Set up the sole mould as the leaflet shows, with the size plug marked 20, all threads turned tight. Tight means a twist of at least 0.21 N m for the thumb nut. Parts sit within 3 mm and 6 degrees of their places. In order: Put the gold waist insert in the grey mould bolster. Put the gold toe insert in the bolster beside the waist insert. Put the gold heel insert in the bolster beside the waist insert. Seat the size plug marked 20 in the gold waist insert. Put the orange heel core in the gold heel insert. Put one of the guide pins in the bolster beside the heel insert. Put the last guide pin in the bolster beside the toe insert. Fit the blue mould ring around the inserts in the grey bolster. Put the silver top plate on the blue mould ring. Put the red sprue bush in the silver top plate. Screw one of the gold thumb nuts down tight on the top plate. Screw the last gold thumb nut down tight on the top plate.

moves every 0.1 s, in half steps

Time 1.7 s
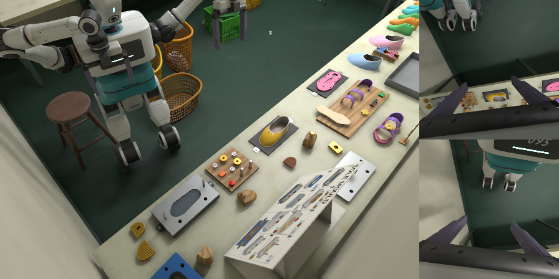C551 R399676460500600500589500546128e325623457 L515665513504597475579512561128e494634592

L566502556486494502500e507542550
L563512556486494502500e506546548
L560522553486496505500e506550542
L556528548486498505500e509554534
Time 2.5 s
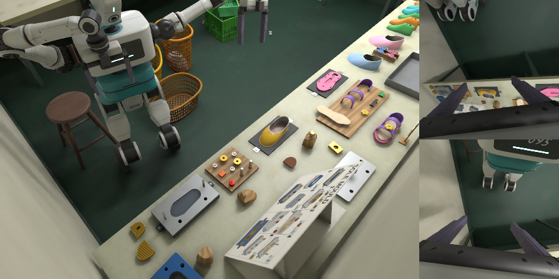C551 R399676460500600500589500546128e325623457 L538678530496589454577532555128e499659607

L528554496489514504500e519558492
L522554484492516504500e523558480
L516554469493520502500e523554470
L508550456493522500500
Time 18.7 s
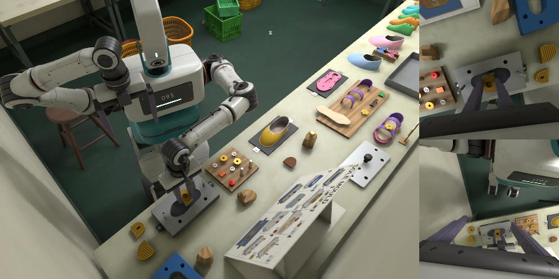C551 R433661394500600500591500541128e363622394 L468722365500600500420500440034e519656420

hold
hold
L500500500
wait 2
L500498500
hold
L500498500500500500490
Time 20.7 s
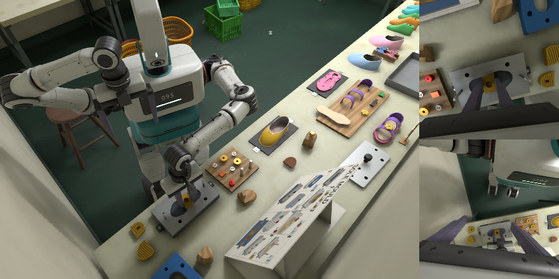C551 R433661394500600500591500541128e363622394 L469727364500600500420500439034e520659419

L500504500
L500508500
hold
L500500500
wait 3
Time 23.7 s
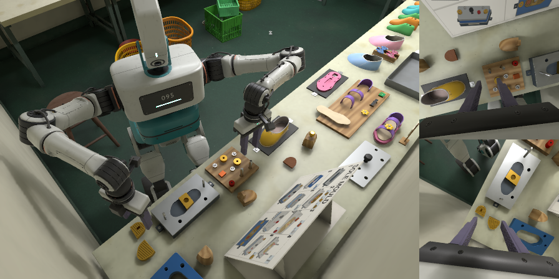C551 R436703335499600501590501457069e375641375 L527709407500600499420499439044e569657472

R504584437496530499500 L584498562e522524582
R504582459496518499500 L573500555
R504570480 L560498545
R504560495 L546500535
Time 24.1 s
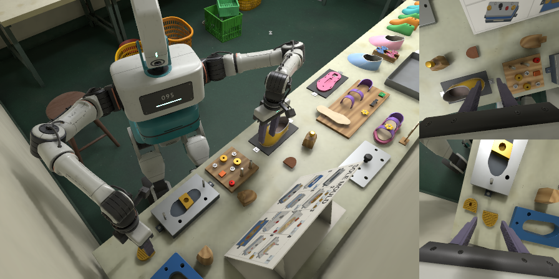C551 R437722323500600500580500440069e379649370 L546709421500600499420499439044e573663488

R500542500 L532500524
R500528500 L522500517
R500514500
L504500501
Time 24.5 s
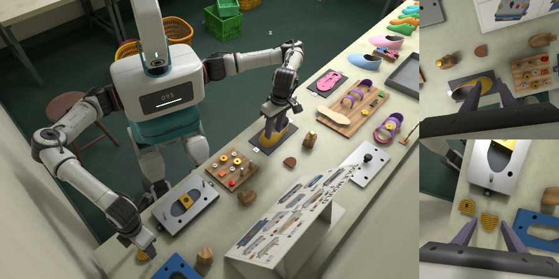C551 R437729323500600500580500440069e379652369 L551709425500600500420500439044e573664493

L500500500
R500500500
hold
hold
R500512500
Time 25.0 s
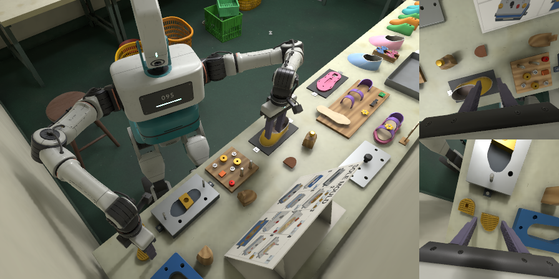C551 R437730323500600500580500440069e378652369 L551709425500600500420500439044e573664493

R502522501
R502520499
R501510498
R500504500
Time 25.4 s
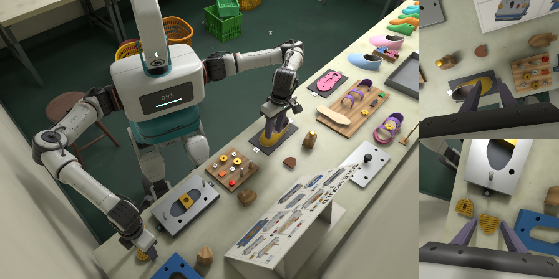C551 R437733323500600500580500440069e379653369 L551709425500600500420500439044e573664493

hold
hold
R500500500502500501483
hold
R500502500500500500500
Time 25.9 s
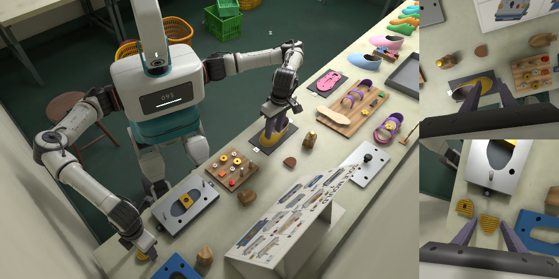C551 R437733323500600501580501440069e379653369 L551709425500600500420500439044e573664493

hold
hold
hold
R500502500500500500493
R500502500500500500504
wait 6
R500476500e500484506
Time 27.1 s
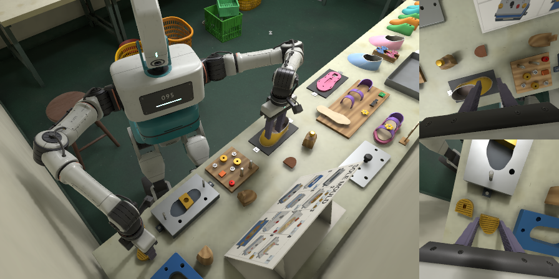C551 R437733323500600500580500440057e379653369 L551709425500600500420500439044e573664493

R502448501e501472511
R508414507e502462515
R517400522e504456520
R537408551498506499500
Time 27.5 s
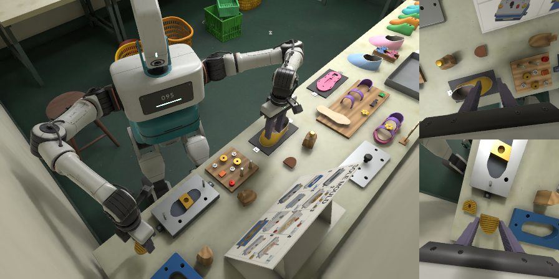C551 R439718325500600500580500440057e380646372 L551709425500600500420500439044e573664493

R556432577500512500500
R570464596500512500500
R572490601500512500500
R566512595502514501500e534478512
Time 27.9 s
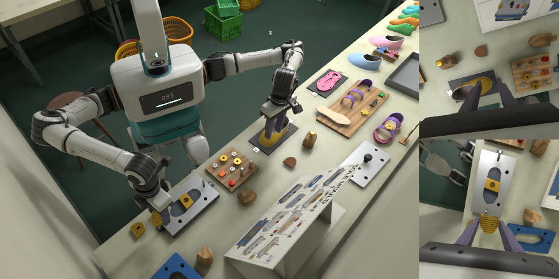C551 R453709344500600499574500433057e384638375 L551709425500600500420500439044e573664493

R556528579502512499500e534484510
R538544553501508498500
R522548530500506500500
R509540513
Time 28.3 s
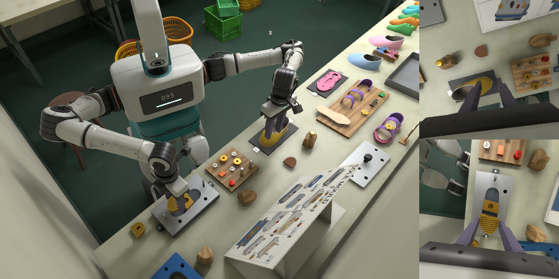C551 R462718357500600500569500428057e390637376 L551709425500600500420500439044e573665493

R503528503
R500514500
hold
R499500498
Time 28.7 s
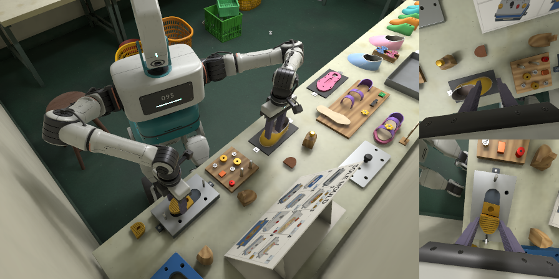C551 R462722358500600500569500428057e391639375 L551709425500600500420500439044e573665493

hold
R500500500
hold
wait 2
R500498500500500500490
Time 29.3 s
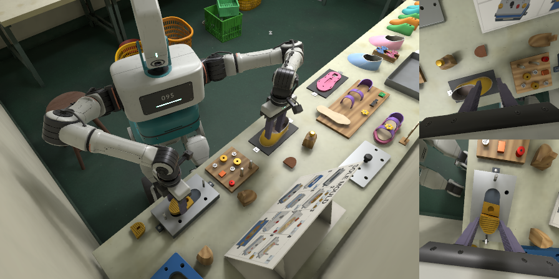C551 R462722357500600500569500428057e391639375 L551709425500600500420500439044e573665493

R502502501500498500500
R502506501
R500508500
R500508500
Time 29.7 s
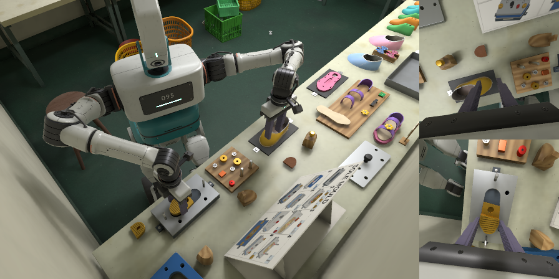C551 R462724357500600500570500428056e391639375 L551709425500600500420500439044e573665493

R500508500
R500510500
R499510502
R499508502
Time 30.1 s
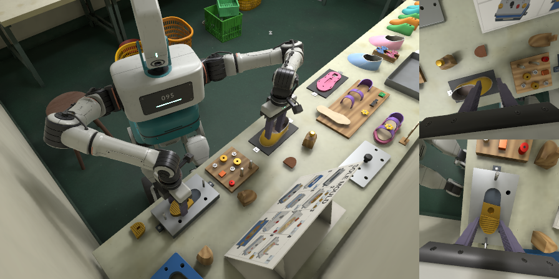C551 R462726358500600500570500428056e391640374 L551709425500600500420500439044e573665493

R500504500
R500504500
R500502500
R500506500
R500508500
R500498500
